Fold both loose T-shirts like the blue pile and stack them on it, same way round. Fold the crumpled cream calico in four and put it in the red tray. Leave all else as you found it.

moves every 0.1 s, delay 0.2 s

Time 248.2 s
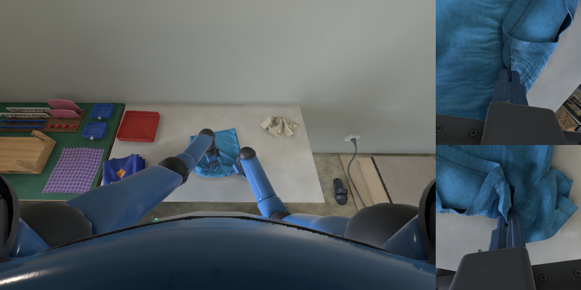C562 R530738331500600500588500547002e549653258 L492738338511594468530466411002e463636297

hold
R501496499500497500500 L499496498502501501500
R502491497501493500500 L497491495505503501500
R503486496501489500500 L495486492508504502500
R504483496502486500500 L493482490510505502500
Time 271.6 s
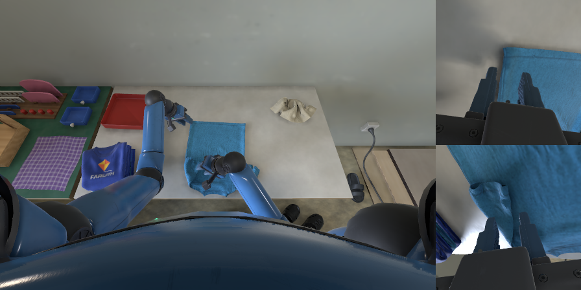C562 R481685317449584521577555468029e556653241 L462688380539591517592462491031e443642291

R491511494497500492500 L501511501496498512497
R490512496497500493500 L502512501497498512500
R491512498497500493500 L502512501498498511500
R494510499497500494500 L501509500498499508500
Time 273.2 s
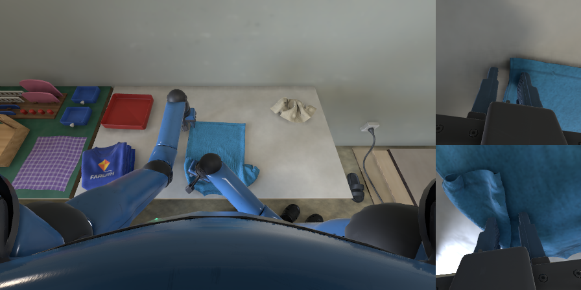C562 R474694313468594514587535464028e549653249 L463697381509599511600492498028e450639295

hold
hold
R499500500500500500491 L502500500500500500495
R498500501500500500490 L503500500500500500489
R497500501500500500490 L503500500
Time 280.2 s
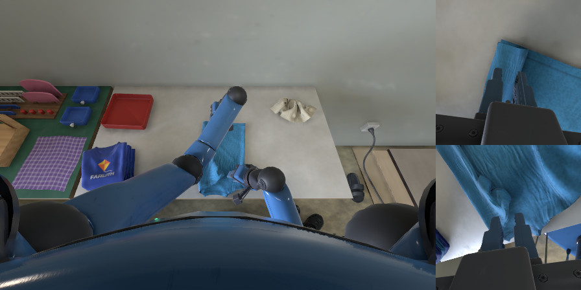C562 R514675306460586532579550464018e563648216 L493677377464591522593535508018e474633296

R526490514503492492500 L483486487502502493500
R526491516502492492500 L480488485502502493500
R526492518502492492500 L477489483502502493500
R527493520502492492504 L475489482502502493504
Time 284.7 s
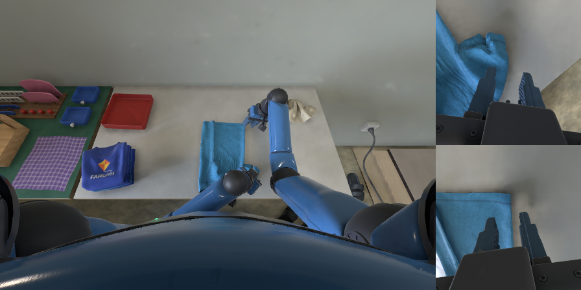C562 R536687377467593513594533504030e554642290 L536683305541586531567495426033e446653247

R500503500 L506507503500500499500
R499505501499501499500 L509510504
R498507501499502499500 L510512505500501499500
R498509501500502499500 L509514505
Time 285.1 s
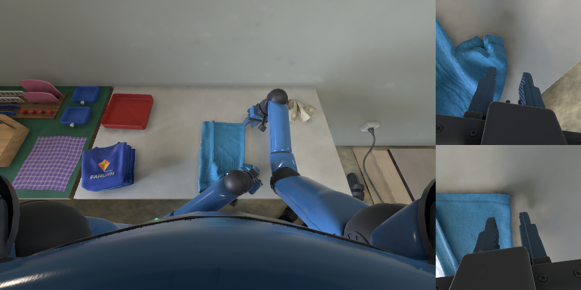C562 R536688377467593513594533504030e554642290 L537685306541586531567494426033e447653248

R498510501499502498500 L506514503
R497511501499502495500 L503514501500500499500
R496511500499501492500 L501513500
R497510499498501492500 L499511500
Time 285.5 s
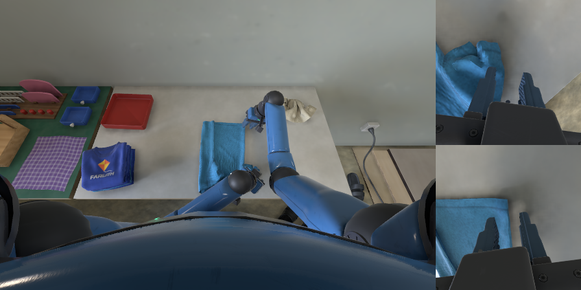C562 R535692377470595513595530500030e553642290 L541691308542585531567494426033e449653249

R498507500499501493500 L499508500
L500504500
R500501500500500499500
hold
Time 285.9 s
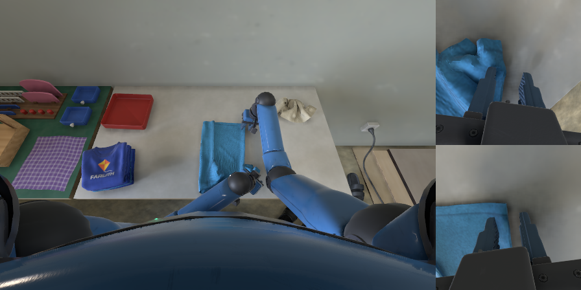C562 R534696377481597511598520498030e550642291 L541695308543585531567493426033e448653249

hold
R498500500500500500494 L499502501500500500492
R497500500500500500488 L498502502500500500486
R497500500 L497501502
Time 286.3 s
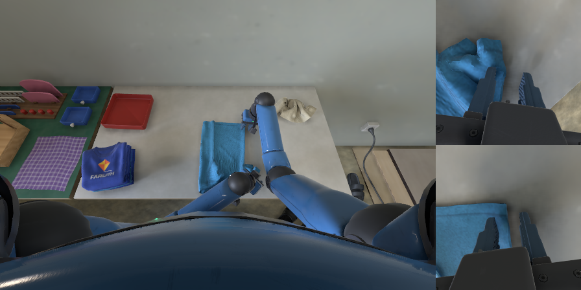C562 R534696377481598511598519498030e550641291 L541695308543585531567493426033e448653249

R498500500500500500482 L497501502499500500488
R498501500 L497501503
R497501500500500500494 L498501502500500500494
R497500500500500500494 L498501502500500500494
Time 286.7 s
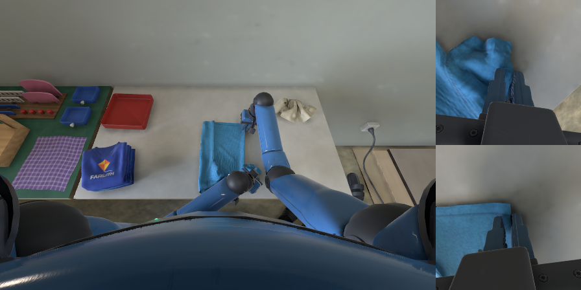C562 R533696377481598511598519498012e549641291 L540695309543585531567493426012e448653248

R497500500500500500495 L497501502500500500495
R497500500 L497501503
R497500500 L498501503
hold
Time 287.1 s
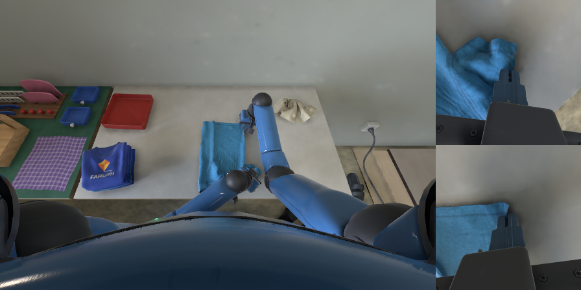C562 R531696377481598511598519498002e549641291 L539695310543585531567493426002e447653248

L499501501
hold
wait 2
R499497500 L498496500499498499500
R498494500500500499500 L496490500498495497500
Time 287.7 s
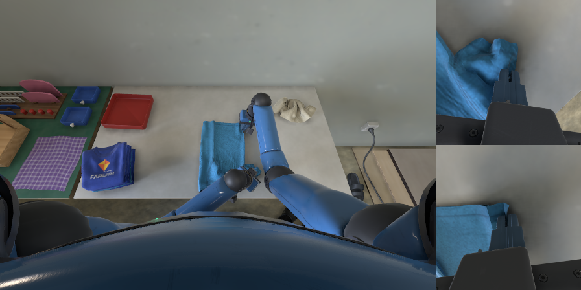C562 R531696377481598511598519498002e549641291 L539695311543585531567493426002e447653248

R497491500500501498500 L494483500497493494500
R496488500500501497500 L491479499496491492500
R494488500501500497500 L487479499495490491500
R493489499501500497500 L485481500495490491500
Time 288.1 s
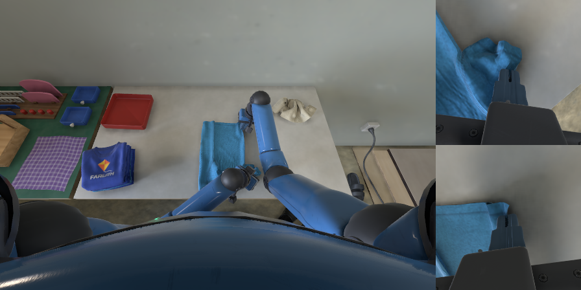C562 R530694377483598511598517498002e548641291 L536690311546583531572486432002e445653247

R492491499500501497500 L483483500496491492500
R492492500500501497500 L481485500496490492500
R491493500500500495500 L479488500494489493500
R490494500500501492500 L478491499492489493500
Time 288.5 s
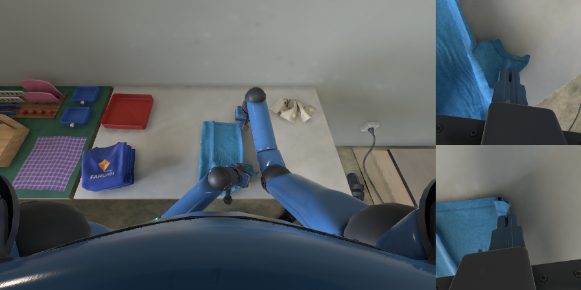C562 R527689377487598512599513497002e546641291 L530683311551579533578473443002e440653243

R490496500500501490500 L478494499492488493500
R490498499500501489500 L478496500492488494500
R490499499501502489500 L477498500491488494500
R490499500501502489500 L477500499491488494500
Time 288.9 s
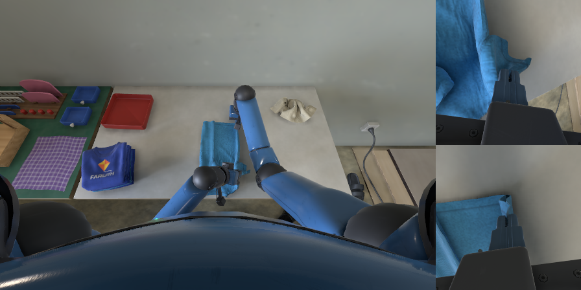C562 R523687377498599512600502496002e542640293 L521678311554577533582459461002e434652236

R490501500500501490500 L478502499491488494500
R490502499500501490500 L478505500492488494500
R491504499500502487500 L478508500494487495500
R491506499500503485500 L479510499496487497500
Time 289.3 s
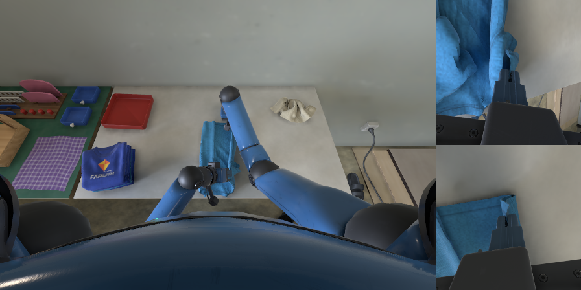C562 R518687377516598513599484494002e536638294 L510679310556576533583446485002e431651229

R491506500501502484500 L481513499497487499500
R492507500501502484500 L483515500497487499500
R494508500501503484500 L486517500497487498500
R496508500501502485500 L489517500498487498500
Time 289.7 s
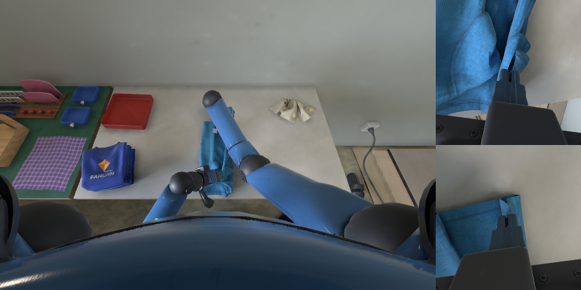C562 R514690377539591512592462490002e528633297 L501684310552576539582442505002e429648221

R497507500501502488500 L493514500498489499500
R498505500500501491500 L496510499498492499500
R499502500500500495500
L500501500
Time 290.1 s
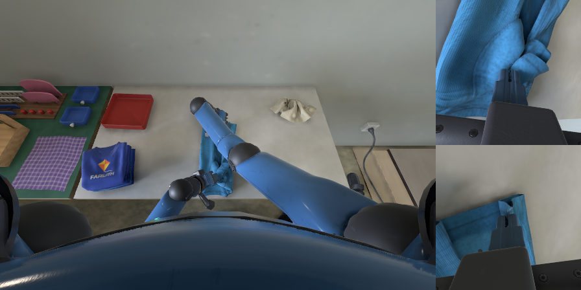C562 R512693377557581512582444486002e519625303 L497690310546577545578441521002e426646217

hold
L500500500
hold
hold
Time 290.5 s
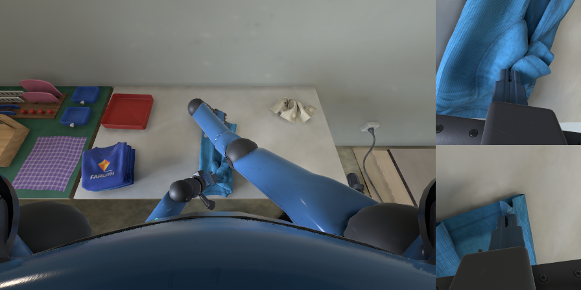C562 R512694377559580512580442487002e517621305 L496691310546577545577441523002e425646217

R497500500 L501500499
R495500500500501499500
R494500500500501498500 L502501500
R494501500 L502501500500499500500
R494501500501500499500
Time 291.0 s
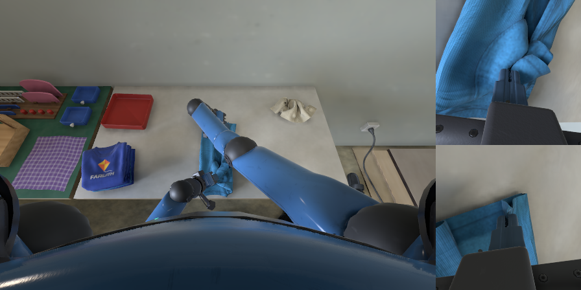C562 R511694377560580512580442487002e515619306 L496691310546577545577441523002e425646217

R495500500 L501500500
R497500500501501500500
hold
R500500499500500500500
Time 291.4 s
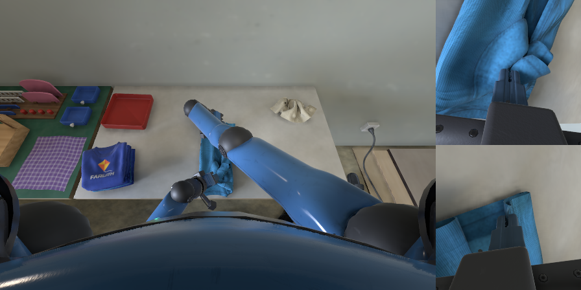C562 R509694377561578512579440486002e511612310 L497692310545577545577441524002e425646218

hold
hold
hold
hold
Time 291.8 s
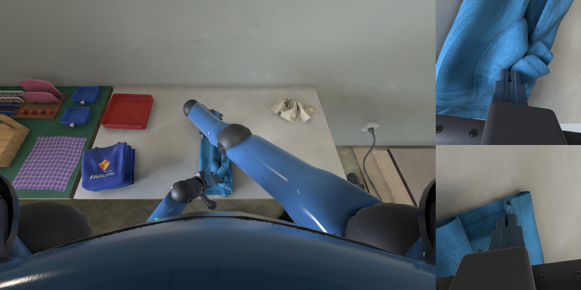C562 R508694377561578512579440485002e511611310 L497692310545577545577441524002e425646218

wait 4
R500499500500500500516 L500499499500500500516
R497495500 L499493498
R494491501499499500500 L496487496
R490488500499499501500 L492484494500501500500
R488486499500499503500 L488482491
R491486498501498505500 L486481492500503502500
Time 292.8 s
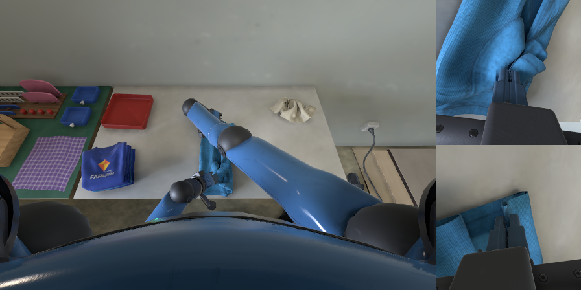C562 R507692377561578512579440486014e511612310 L496689309545577546577441523002e424646217

R497485498502498508500 L485482497499505504500
R501485498503497510500 L485484501499506506500
R504484498503496511500 L482484504499507507500
R506482497503496512500 L479482505498508508500
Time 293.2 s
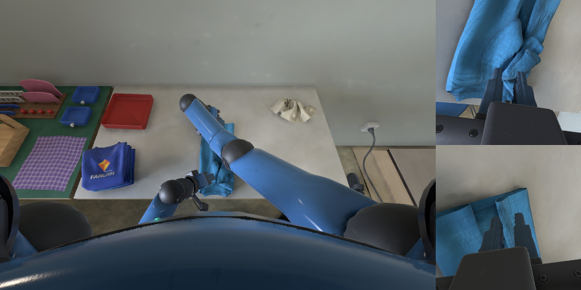C562 R503686377554583514584447487018e515623303 L491681307545578543580443520018e426644212

R508483496503495512500 L477483506499509509500
R509485495502493511504 L478486508500510509504
R511486495501491509500 L480488511501511509500
R513487494500489507506 L480489514502512509506
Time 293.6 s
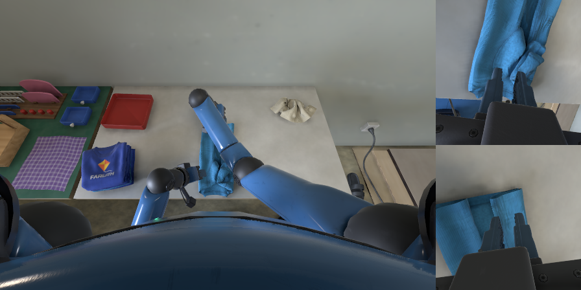C562 R505679375537590522593464491018e524634294 L481673308541584536588453510018e434647214

R515488494500489507500 L480490517502512508500
R517488493500489507508 L481490520502512508500
R520489493500489507500 L481491523502512508500
R522490492500489507500 L481492526502511509505
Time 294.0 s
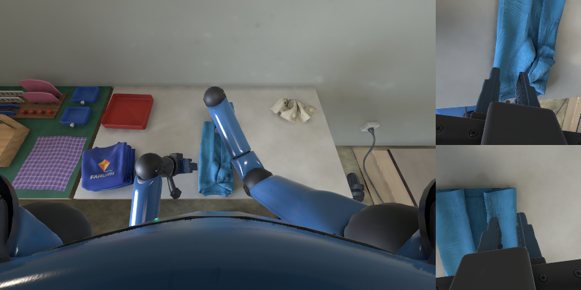C562 R510673373523594527597475504023e532640288 L473669313536587532593463495024e442651224

R524491491499489507500 L482492529503511509500
R526492491499489507505 L483493531503512508500
R528493490500489507500 L483495533503512508500
R529494490500489507500 L483496535504512508503
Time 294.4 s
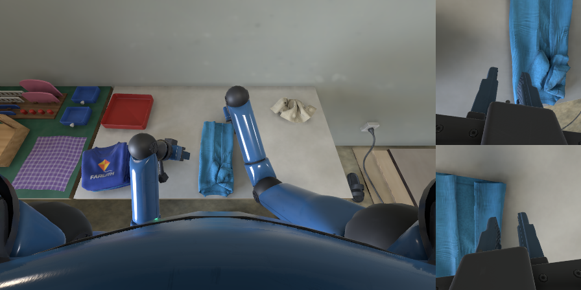C562 R520668369506595529597487523026e540645283 L464665326530591529594477475029e445653241

R526496491499491506500 L486497532503510507500
R520498492499493505500 L490499525502507506500
R512499495500496503500 L494500514501504504500
hold
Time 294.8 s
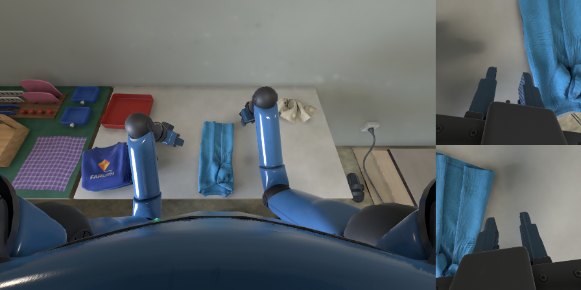C562 R533665365491595529592497538031e548647278 L457663340525593528590489458032e444653257

L499499500
hold
hold
R499500502500498499500 L503500503501502501500
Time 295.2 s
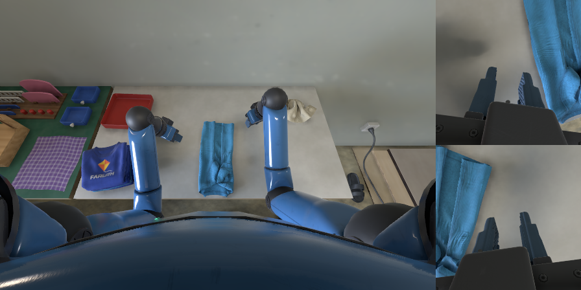C562 R536665364487595528591500541031e550648277 L455663344523593528589492454032e444652261

R498500503499495498500 L506500507502505503500
R496501505499492496500 L509501513502508505500
R494502507499489495500 L512502517501510506500
R493503508499488495500 L513503519500512507500
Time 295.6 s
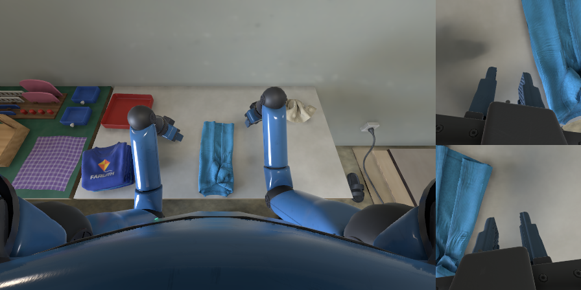C562 R535665364488595527589499545031e549647278 L457663346522593529587495451032e445652262

R493504508498488495500 L513503519500513508500
R494504507498487494500 L513504518500513508500
R494505506499487494500 L513504517499512508500
R493505507499488495500 L512505517499512508500
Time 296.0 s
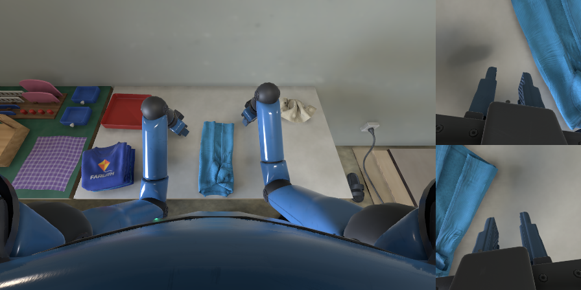C562 R532667368491597524580493560031e547645283 L462664354516595526577504436032e447650271

R492506507499488495500 L512505517500513508500
R493506507499488494500 L512506516500513508500
R493506506499487494500 L512507516500513508500
R493507506498487495500 L511507516500513508500
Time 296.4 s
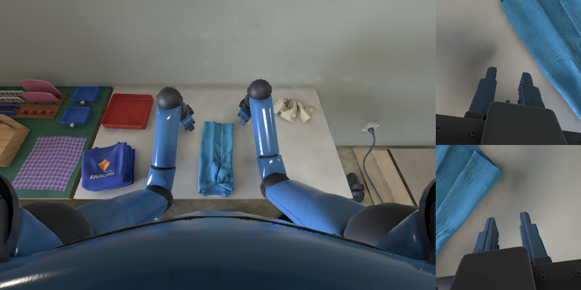C562 R529669371495598520566488574031e545644286 L468667361509597522562512423032e450647279

R493507506498488495500 L511506515500512507500
R492507505498488496500 L512507514499513505500
R491508505497488498500 L512509513496513503500
R491509505495488499500 L512510513495513502500
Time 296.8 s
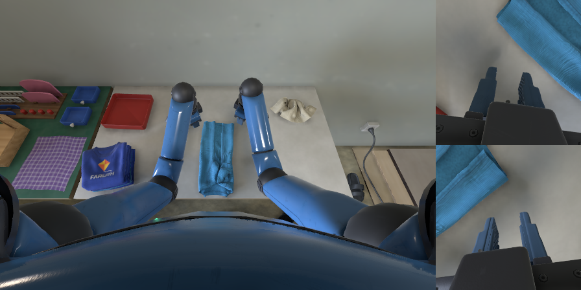C562 R526672373500599517549485586031e543641290 L473670368502598520544518412032e454644285

R491511504495488499500 L512512513495514501500
R491512504495488499500 L511514512494514501500
R491512504495488499500 L511515511494514501500
R491512504496488500500 L511515511495514501500
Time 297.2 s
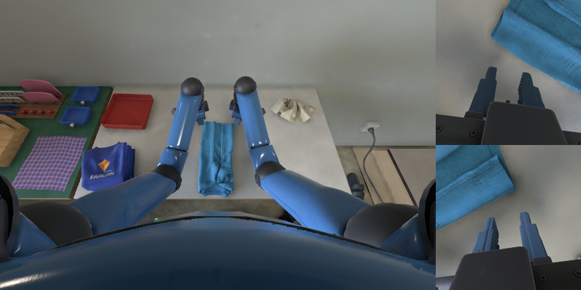C562 R523676375500599511534489593031e541639294 L478674374501599514527513405032e457640293

R491513503496488500500 L511516511495513502500
R492511503496489499500 L509514509496511502500
R494509502497492499500 L507511506497509501500
R497505501498496500500 L504506503498505500500
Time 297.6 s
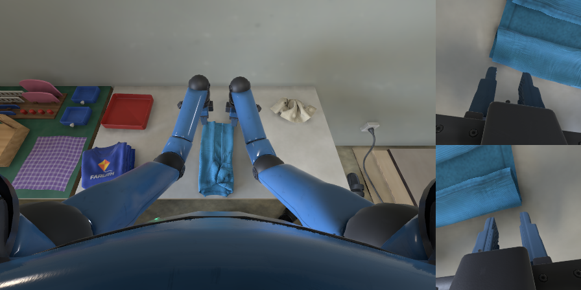C562 R518683377499600503514497599031e539635299 L483682379501600504503504400032e461634301

hold
hold
hold
hold
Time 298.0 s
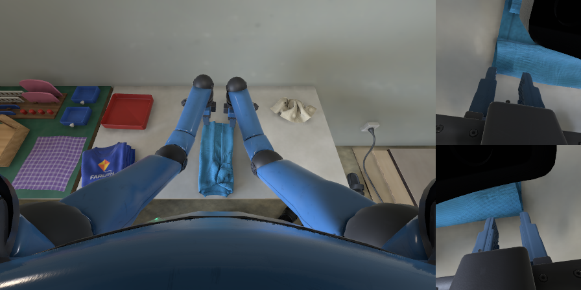C562 R517685378500600500506500600031e538633301 L485685381500600500494500400032e462630304

hold
R499504500 L499504500
R498508500 L498508499
R497512500 L498513498
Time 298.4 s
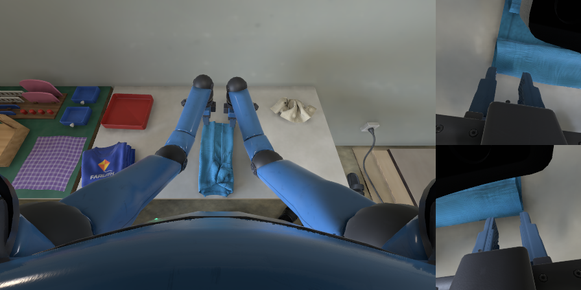C562 R517685378500600500506500600031e538633301 L485685381500600500494500400032e462630304

R497515500 L498516498
R498517500 L498518499
R499517500 L499517499
R500514499 L500514500
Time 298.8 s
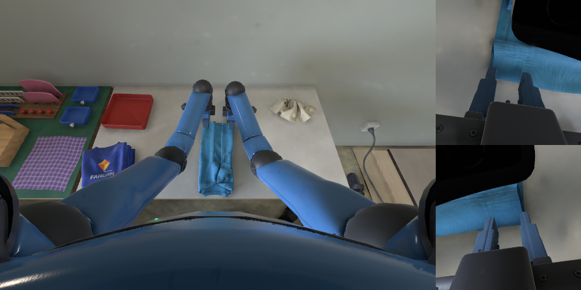C562 R516691378500600500506500600031e537633301 L484691381500600500494500400032e462631304

R500510499 L501510500
hold
L500502499
hold
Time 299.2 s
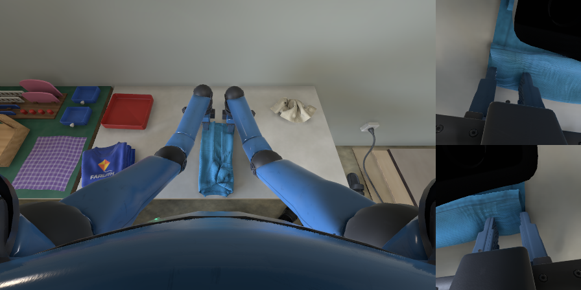C562 R515697378500600500506500600031e537633301 L484697381500600500494500400032e462631304

hold
R500502499500500500496 L500502499499501500496
R500502498 L500502498
R500502497 L500502497
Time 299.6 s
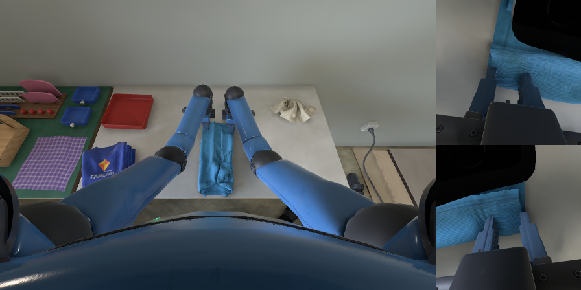C562 R515697378500600500506500600031e537633301 L484697381500600501494501400032e462631304

R500502496 L500502496500500500496
R501502497499499500496
R501502497 L500502497499500500496
R500502497500500499496 L500502496
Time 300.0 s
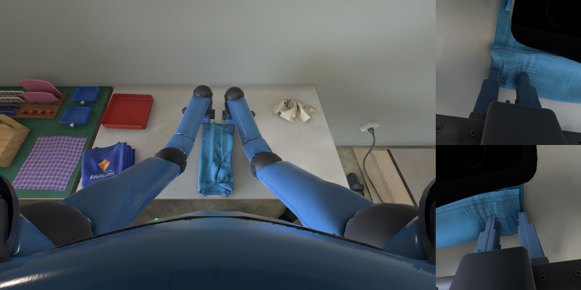C562 R515697377500600501506500600024e537634300 L484697380500600501494501400025e461632303

R500502496 L500502496500500500496
R500502496499500500496 L499502496
L499502497499500501496
R501502497500500500496 L500502497
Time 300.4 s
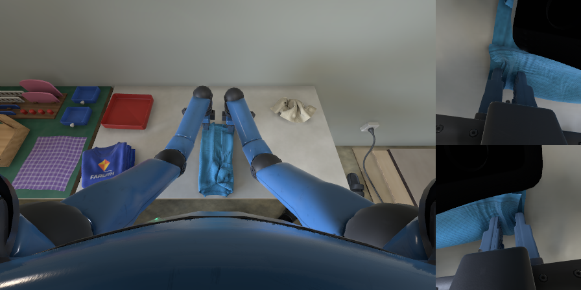C562 R515697376500600501506499600016e537635299 L484697379501600501494501400018e461633302

R501502497 L500502497500500500496
R500502498500500500497
L499502498499500500497
R501502499499500500497
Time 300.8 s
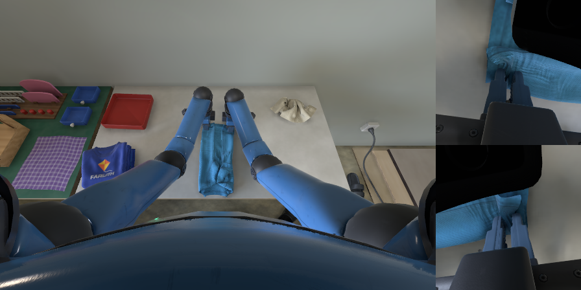C562 R515697376500600501506499600012e537635298 L484697378500600501494501400010e461633301

R501502499 L500502499500499500497
R500502499500500500497
hold
hold
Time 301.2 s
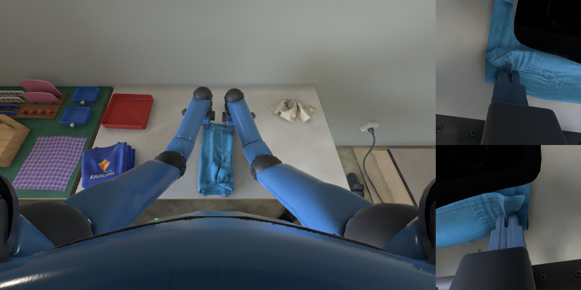C562 R515697375500600500506500600003e537635298 L484697378500600501494501400002e461634301

R501502500499500500506
L499502500499500500506
hold
L500502499
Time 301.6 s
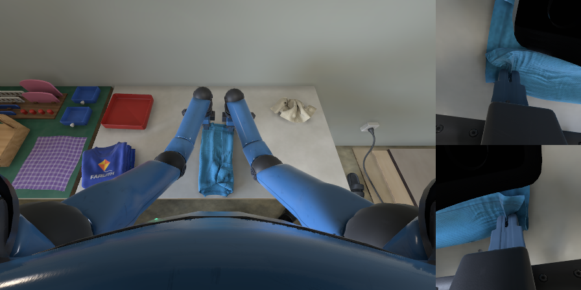C562 R515697375500600500505500600002e537635298 L484697378500600501494501400002e461634301

hold
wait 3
R500496499501501499500 L499497499501500500500
R500490498503501499500 L499490498503500500500
R500483496505500499500 L500483496505500500500
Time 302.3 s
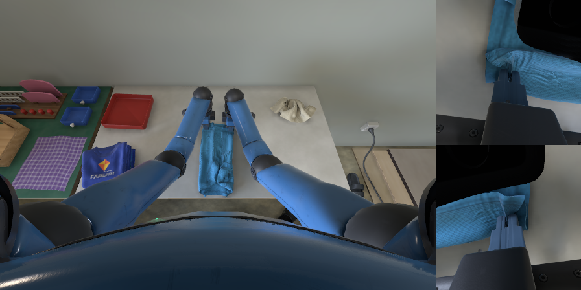C562 R515696375500600500506500600002e537635299 L484696378500600500494500400002e461633301

R501477494506500499500 L500477494506500500500
R501476492507500500500 L499476491507500500500
R500477490507500500500 L499477489507500500500
R499479488507500499500 L499479487507500500500
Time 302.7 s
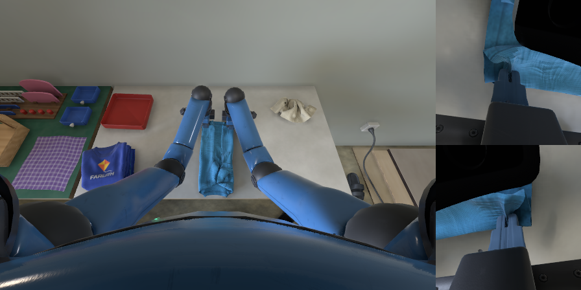C562 R515688373501600508506491599002e538639293 L484688376501600508494508401002e460637296

R499480486508499499500 L499481486508500500500
R499482485508499500500 L499482485508500500500
R499483484507500500500 L499483484507500500500
R499484482507500499500 L500484482507499499500
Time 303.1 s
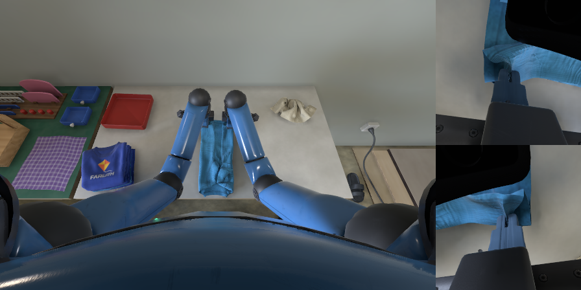C562 R515679368502598520505480598002e539644284 L483679370501598520494520402002e458643286

R500485481507500499500 L500485480507499499500
R499486480507500500500 L499487480507500500500
R499488480507499500500 L499488479507500500500
R499490479506499499500 L499490479506500500500
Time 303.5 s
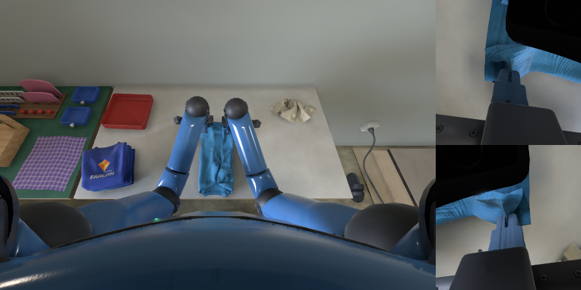C562 R515672360502595531505469595002e541648275 L483672362502595531495531405002e456648276

R499492479506500499500 L499492478506500500500
R499493479506500500500 L499494478506499500500
R500494478506499500500 L499495477506499500500
R499494477506499500500 L499496476506500500500
